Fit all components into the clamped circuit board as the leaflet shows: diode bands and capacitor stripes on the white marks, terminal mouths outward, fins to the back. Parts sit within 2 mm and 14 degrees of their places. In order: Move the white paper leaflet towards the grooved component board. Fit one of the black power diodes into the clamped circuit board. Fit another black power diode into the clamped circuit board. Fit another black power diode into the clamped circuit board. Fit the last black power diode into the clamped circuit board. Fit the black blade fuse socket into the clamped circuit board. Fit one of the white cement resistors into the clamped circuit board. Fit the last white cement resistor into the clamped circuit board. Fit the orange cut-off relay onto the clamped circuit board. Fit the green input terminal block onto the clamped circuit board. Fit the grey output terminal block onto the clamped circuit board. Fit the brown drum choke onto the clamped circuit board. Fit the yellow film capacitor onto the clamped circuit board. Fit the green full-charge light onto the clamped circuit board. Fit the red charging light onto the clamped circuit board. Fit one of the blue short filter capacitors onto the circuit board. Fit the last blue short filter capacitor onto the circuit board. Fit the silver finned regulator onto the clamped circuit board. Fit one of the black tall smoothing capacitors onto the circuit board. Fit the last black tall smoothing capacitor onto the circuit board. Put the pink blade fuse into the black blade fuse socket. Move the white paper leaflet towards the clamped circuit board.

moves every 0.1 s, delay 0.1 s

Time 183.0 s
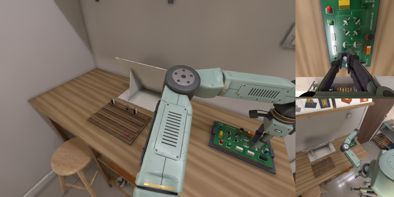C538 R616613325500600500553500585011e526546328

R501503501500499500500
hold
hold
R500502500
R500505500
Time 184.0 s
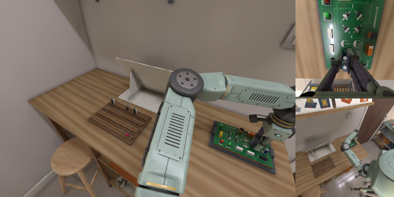C538 R617617325500600500550500587011e527548328

R500501500
R500503500
R500504500
R500503500
R500502500
hold
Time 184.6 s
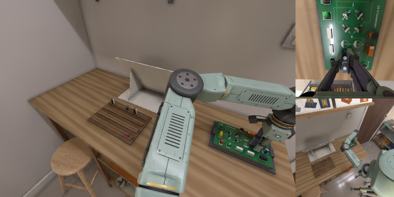C538 R618618325500600500550500587011e527549328

hold
R500502500500500500510
R500502500500500500509
hold
hold
R499494500
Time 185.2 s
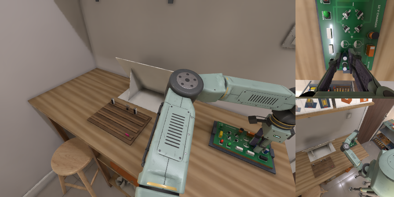C538 R617619325500600500550500587020e527549328

R500485500
R498472500
R495460501
R484460504
R468473508
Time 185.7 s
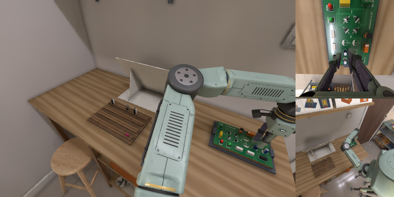C538 R617611325500600500550500587020e526544327

R455487512e456501509
R450495514e451513512
R447499516e448511508
R447501516
R448501516
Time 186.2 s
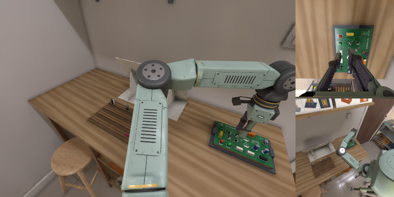C538 R594600331501600501550499587020e503543330

R447501517
R449500518
R448500519
R448500519500501501500e455508489
R450500519
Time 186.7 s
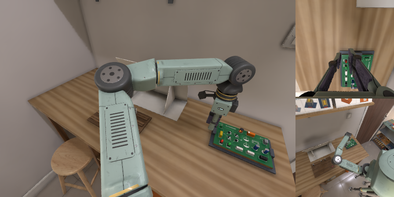C538 R567600341500600500550499587020e477544326

R450501520
R450500522
R449500523
R451500522
R449501524
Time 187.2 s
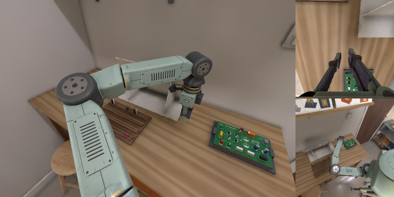C538 R540600351500600500551500586020e456548318

R452500524e475501481
R451500525
R451500525500501500500
R452501526
R453501526
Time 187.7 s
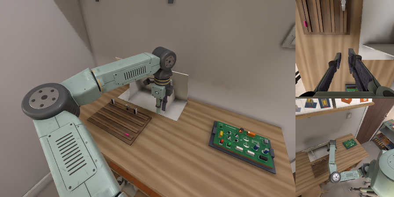C538 R514600364501600500551500586020e443550309

R452501528
R453502528
R454506529
R455509528
R460513526501500501500
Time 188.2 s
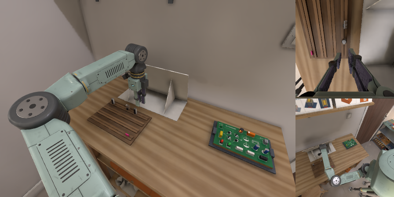C538 R489601379501600499552500586020e438553305

R465518523
R475520517
R488519509
R496513504
R500506501
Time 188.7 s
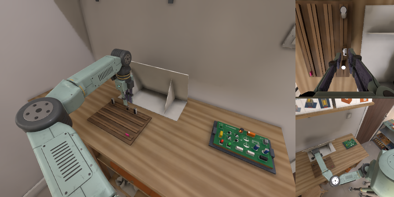C538 R473610389501600500552500586020e437558306

hold
hold
R500500500
R500503500
R500509501
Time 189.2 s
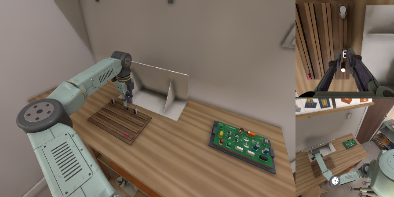C538 R473612389500600500552500586020e437559306

R500512501
R500510500
R500506499
hold
hold
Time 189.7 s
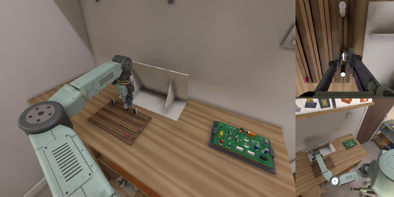C538 R473616389500600500552500586020e437561306

R500500501500500500480
hold
R500500500
hold
hold
hold
